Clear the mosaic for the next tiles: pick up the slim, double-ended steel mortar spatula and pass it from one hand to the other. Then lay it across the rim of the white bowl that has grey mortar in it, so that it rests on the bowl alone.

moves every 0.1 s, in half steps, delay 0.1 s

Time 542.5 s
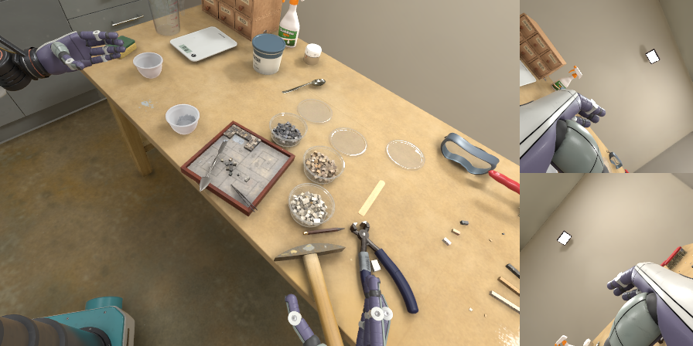C554 R537596271478489597596480520093t515490622i521603619m504605623r487605619l472601598e462601170 L423590392589482459459505409093t515510622i521397619m504395623r487394619l472398598e322619326

hold
Rm500499500
Ri498500500m500485501r500493502l500498501
Ri496500500m500461494r500464501l501481507
Ri495500500m501443477r501442485l504457503
Rm502449466r503440464l509440482
Rm502471471r504462462l509452467
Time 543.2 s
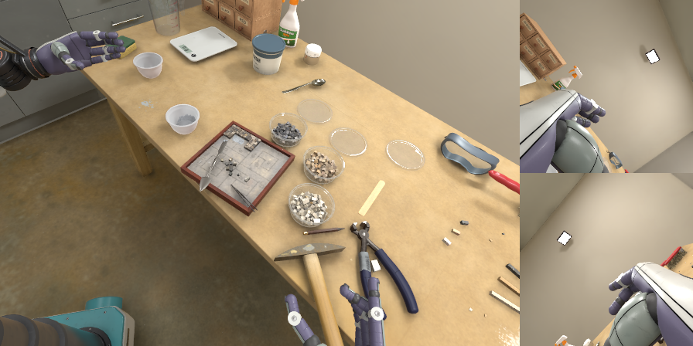C554 R537596271478489597596480520070t515490622i517603619m505547604r489547607l475558602e462601170 L423590392589482459459505409093t515510622i521397619m504395623r487394619l472398598e322619326

Rr503484473
Rm501497494r501498490l502495487
Rr500499495l502499498
Rl501499498
Rm500500499r500499497 Li501500500r500508502l500502501
Li502500500m501500500r500536501l501519507
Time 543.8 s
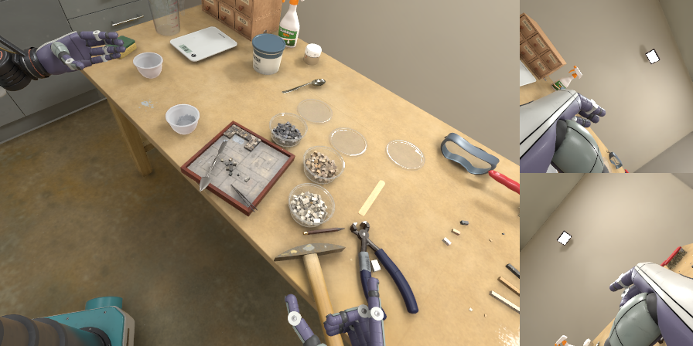C554 R537596271478489597596480520065t515490622i516603619m507536587r491532580l481533573e462601170 L423590392589482459459505409093t515510622i521397619m504395623r487395619l472399598e322619326

Rl501500498 Li502500500m502500500r501558485l504543503
Rl501500499 Lr503560464l509560482
Lr504538462l509548467
Lr503515473
Lr501502490l502505487
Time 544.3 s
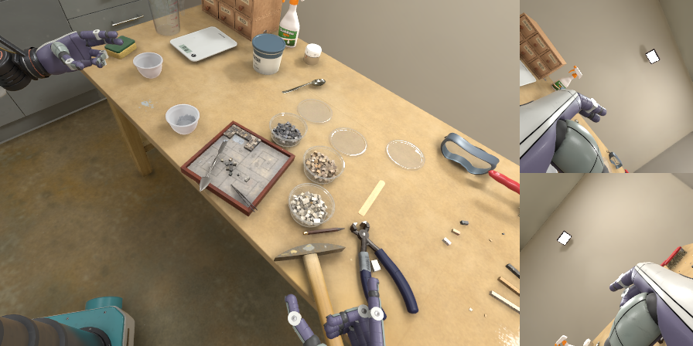C554 R537596271478489597596480520065t515490622i516603619m507536587r491532579l481532571e462601170 L423590392589482459459505409093t515510622i523397619m506395623r491467587l480464581e322619326

Lr500501495l502502494
R493504507500500503500t500504500i499497501 L504502499503500500500t500496500i500503501m500504500r500501497l501501497
R480512517500500511500t500508500i499494502 L508504497508502503500t500493500i500506502m500507500
R469522528500502520500t500510500i500491503 L516508496516506504500t500490500i500509503m500510500
R462526535501502527500t500510499i500490502 L521510496523508506500t500489500i500508502m500511500
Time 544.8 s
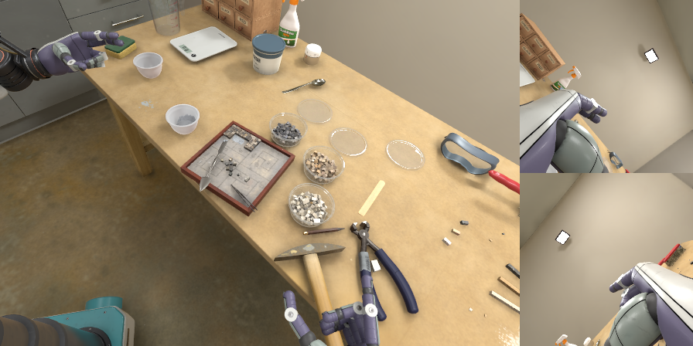C554 R534598273478488597597485520057t515496622i515599620m507536587r491532579l481532571e460603169 L425591392589485457458509410089t515505622i523401621m506400623r491468579l481468571e324621327

R458530540503502534500t500510496i500490497 L524512496527508507500t500489500i500509502m500511500
R455530542501502535500t500511489i500490491 L524512493528508508500t500489500i500509501m500511500r500500499
R455530542501502535500t500510487i500490486 L525510491531508508500t500490500i500510501m500511500
R455530542501502535500t501510489i501490487 L527510493531508508500t500493500i500511500m501511500
R455530542501502535500t501509493i501490492 L527510493531508508500t500494500i500511500m501511500
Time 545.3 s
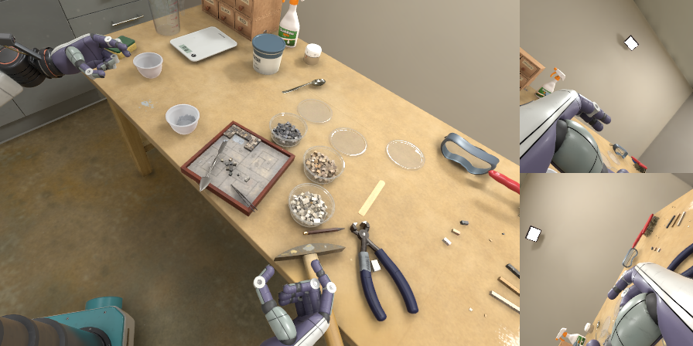C554 R523606285486480597597516518031t515513610i515582611m507536587r491532579l481532571e456610171 L431595389586504449450529418057t515488622i523416623m506418623r491468578l481468571e330623334

R455528542501502535500t502509495i502490497 L525510491530510510500t500495500i500511500m500511500
R455528542501502535500t501510497i501491499 L524510493528510508500t500494500i500510500m500511500e509494531
R455530542501502535500t501511498i501490499 L525508494530508507500t500493500i500510500m500506500
R455530542501502538500t500511499i500495499 L525508491531508508500t500493500i500506500m500506500
R455528542501502538500i500495500 L527510490531508508500t500493500i500505500
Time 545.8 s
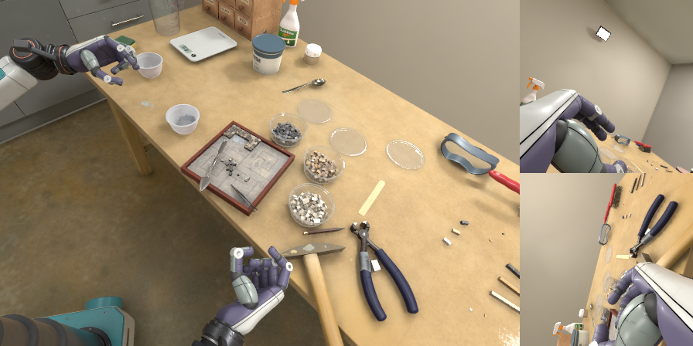C554 R511614296495475597586547516008t517528604i518567605m507536587r491532579l481532571e451619177 L439599387580525446441546434032t515479622i523432623m507433623r491468578l481468571e333623342

R455528542501502535500t500499500i500498499e463550542 L525510491530510507500
R455530542501502535500t500500498i501492496m500499497r500499497l501500498e455556548 L525510491528510508500t500495500
R455530542501502535500t500496500i500498499m499500500r500500499l501500500e458548548 L525512491530508510500t500495500
R455528542501504535500t500501501i500499501m500500501e455546554 L527512490531508508500t500496498i500502499m500502499l501500499
R455530542501504535500t500502500i500498500m500500501e451544555 L527512490530508507500t500497500i501500500m500500499l501500500
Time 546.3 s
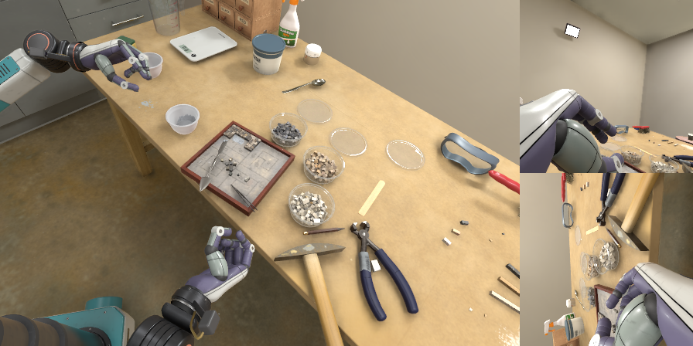C554 R500622308506474596566574516003t517531603i519561603m506536586r491531577l482532570e440632190 L446603385573547450432557454020t515471622i523436623m506436623r491468578l481468571e337621349

R455532542501502535500t501509497i501492497m500499497r500499496l501500497e451540555 L524514490530510507500m500499500
R455532542501502535500t500502500i500501501m500501500r500499500l500501500e445538561 L525514489531510508500i500499500
R455534542501502535500i499504502m500501501r500500501e446532559 L527514490530508510500
R455534542501502535500t500497502 L527516490528508508500
R456534541500502537500 L525518489530508507500
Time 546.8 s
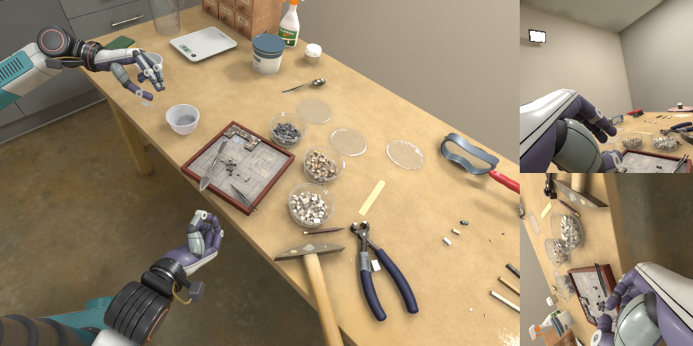C554 R488632320517476596538591516000t517535604i518561604m506537586r491531578l481533570e426642206 L453608383565565460424561478018t516469622i524436623m506436623r491468578l482468570e340618357

R456536541501502535500l501500501 L525518489530508507500
R455536542501502535500 L524518490528508508500
R459534538501502530500 L521518490524508507500
R468526530501502521500 L518516493518506504500
R480518517500500511500e490502513 L511510494
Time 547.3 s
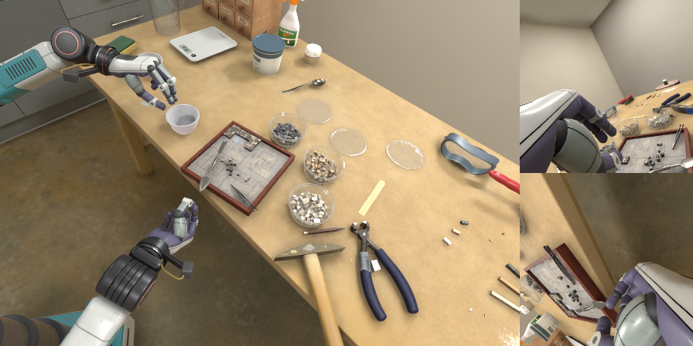C554 R477641331526481595508598517001t518534604i518562605m506537586r491532579l482533571e417644217 L459614380557577473419559499018t516469622i524436623m506435623r491468578l482468570e343615362

R492506506499500504500e500500503 L504502499503500500500
R499502501e503498500
R500500500500500500500
L499500499
hold
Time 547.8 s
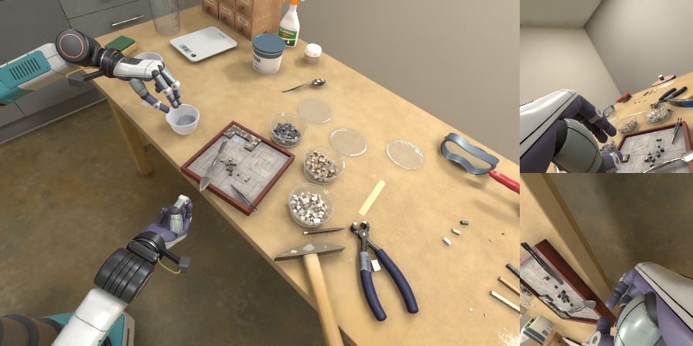C554 R475643333527482595505598517001t518534604i518562605m506537586r491532579l482533571e417644217 L460614380557578475419559501018t516469622i524436623m506435623r491468578l482468570e343615362

hold
R503512508
R509528520
R514530534
R516524544500498500500
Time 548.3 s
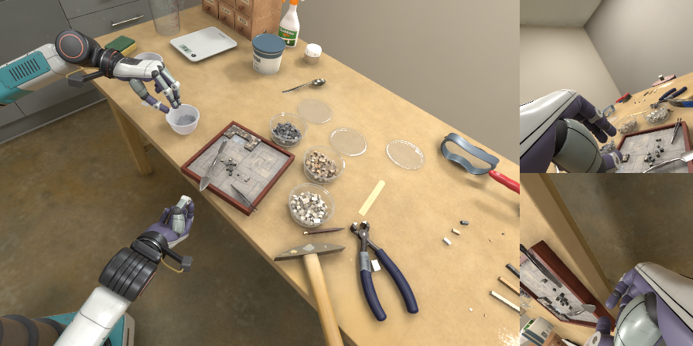C554 R476647335527482595505598517001t518534604i518562605m506537586r491532579l482533571e418644221 L460615380557578475419559501018t516469622i524436623m506435623r491468578l482468570e343615362

R513512547
R511506540e528490528
R507502530500500500500e531490514
R507500521e525492508
R504500518e520492508
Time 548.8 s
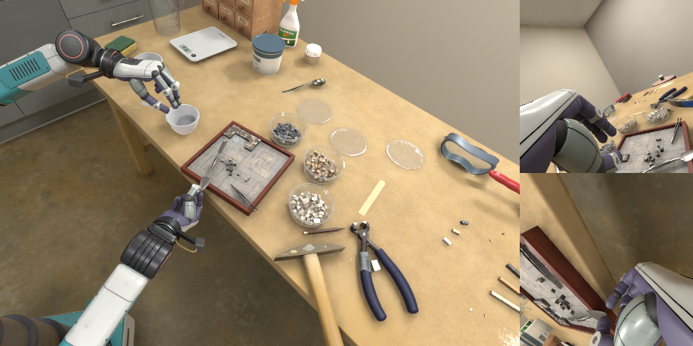C554 R480650346526482595505598517001t518534604i518562605m506537587r491532579l482533571e425641228 L460615380557578475419559501018t516469622i524436623m506435623r491468578l482468570e343616362

R503500514e518492507
R503500508e511496503
hold
hold
hold
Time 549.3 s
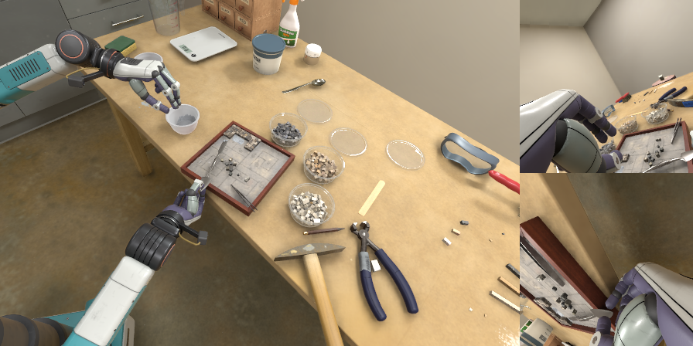C554 R480650349526482595505598517000t518534604i518562604m506537587r491532579l482533571e427640229 L460614380557578475419559501018t516469622i524436623m506435623r491468578l482468570e343616362

Rt500504500i501497499
Rt500505500i501495499
hold
Rt500503500i501496499
Ri501496499
Rt500502500i500496499
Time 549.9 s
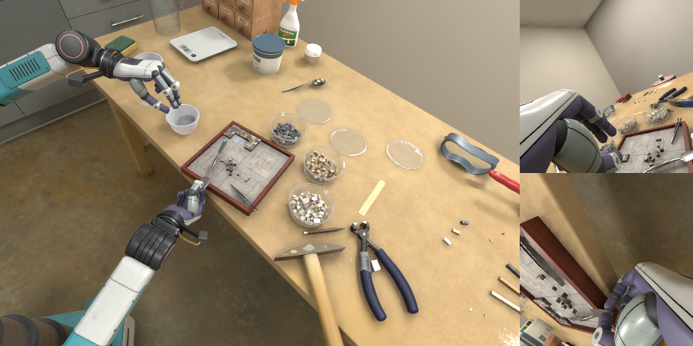C554 R480650349526482595505598517000t518539604i520555603m506537586r491532579l482533571e427640229 L460614380557578475419559501018t516469622i524436623m506435623r491468578l482468570e343616362

Rt500498499i499500500
Rt500501497i500498498m500499499r500499498l501500499
Rt501506495i501494496m500498496r500499496l501499496
Rt501510494i502491494
Rm500498496r500499496l502499496
Rt501510496i502493496m500498496r500499496l502500496
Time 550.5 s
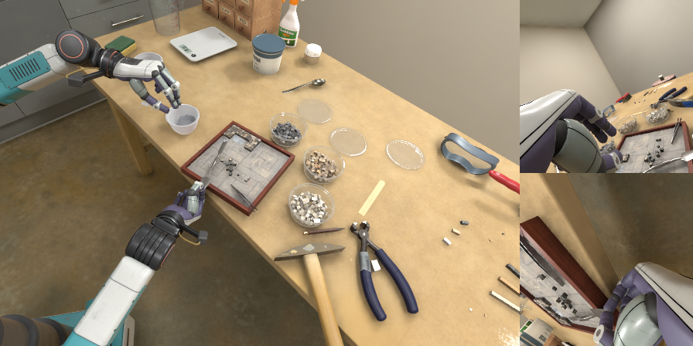C554 R480650349526482595505598517000t518540602i520552601m506535583r492530575l483531566e427640229 L460615380557578475419559501018t516469622i524436623m506435623r491468578l482468570e343616362

Rm500498496r500499496l501500496
Ri502492495m500499496r500499496l501499496
Rm500499496r500499496l500499496
R500494500t501509494m500499496r500499496l500500496
R500488500m500499496r500499496e510496496
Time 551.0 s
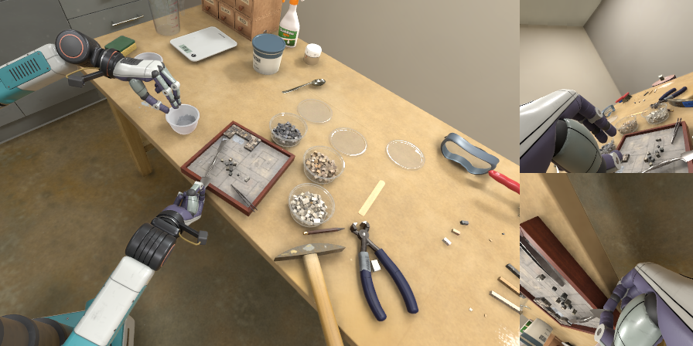C554 R480650349526482595505598517000t518541603i520552602m507532576r492529569l483531560e427640229 L460615380557578475419559501018t516469622i524436623m506435623r491468578l482468570e343616362

R500482500m500499496r500499496l500500498e511496494 L501500501501500499500
R500480497e506498497 L506502500503498497500
R499474499501498501500m500500497r500500497e511496497 L508504500506496494500
R499462499501492507500e525492494 L511504500508492492500
R500454497500486511500e540486491 L517506500510490487500
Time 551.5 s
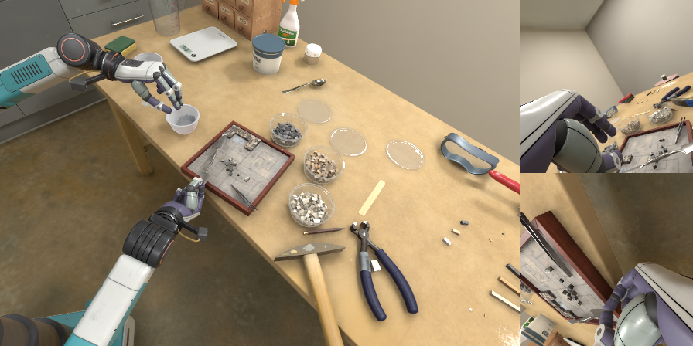C554 R480643348524482595502598518000t518541603i520552602m507532572r492528566l483531557e431639227 L462615380561577480422562501018t516469622i524436623m506435623r491468578l482468570e344618361

R500446494501480516500m500501498r500501498e552478490 L520508500513490484500
R497442492503476517500e555474487 L518508501513490484500
R494440489503476517500e551476489 L518508501511490486500
R493448487501480516500e540480491 L516508501508492489500
R491458489501486510500e525486494 L511504500506494492500
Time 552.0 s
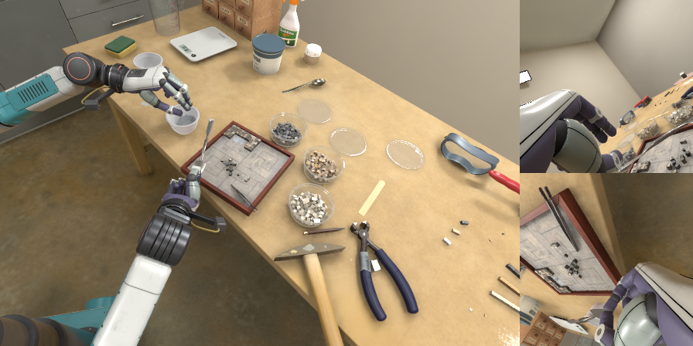C554 R479629346508483598484597518000t518541603i520552602m507533570r492529565l483531557e444633225 L468617381572569493431572501018t516469622i524436623m506435623r491468578l482468570e346624354

R493474493501492504500e514490497 L506502500504496496500
R497490497
hold
hold
L501506499499500496500
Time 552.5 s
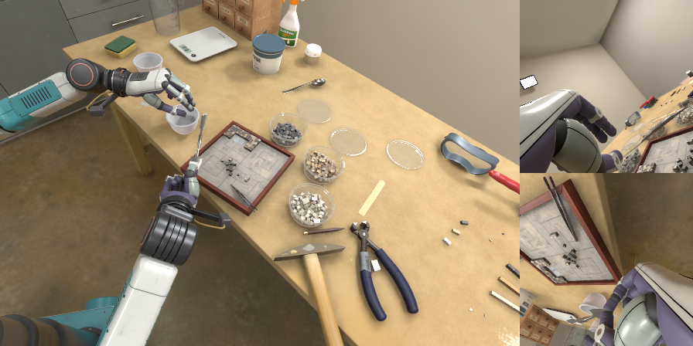C554 R478625345505483598481597518000t518541603i520552602m507533570r492529565l483531557e446632224 L468618381573568496432573501018t516469622i524436623m506435623r491468578l482468570e347625353

L508514497497500489500
L521524499496500484500
L531528497496500484500
L530524496497500489500
L523516497e520512494
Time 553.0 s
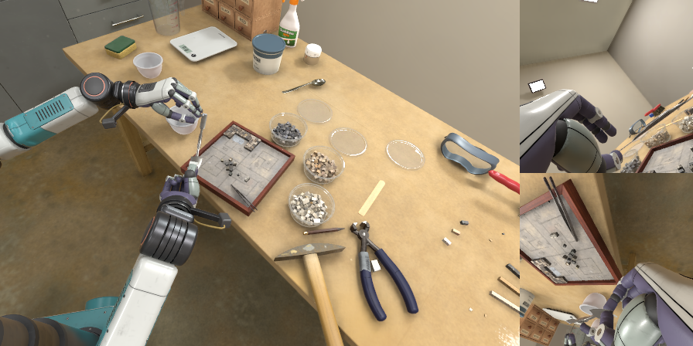C554 R478626345505483598481597518000t518541603i520552602m507533570r492529565l483531557e446632224 L475623381581559494441581499018t516469622i524436623m506435623r491468578l482468570e355633345

L517512497
L513510499
L507506499
hold
hold
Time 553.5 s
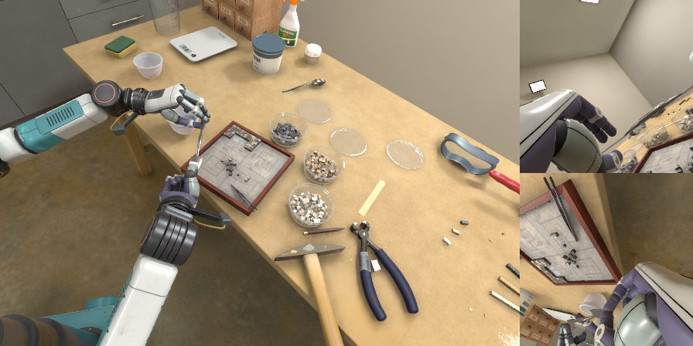C554 R478625345505483598481597518000t518541603i520552602m507533570r492529565l483531557e446632224 L477626380581559494441581499018t516469622i524436623m506435623r491468578l482468570e357634345

Lt499495500i500502500m500503500
Lt499494500i500503500m500505500
Lt500494500i500504500m500505500
Lt500495499i500504499m500505500
Lt500495499i500504499m500505500
Lt500495500m500505500
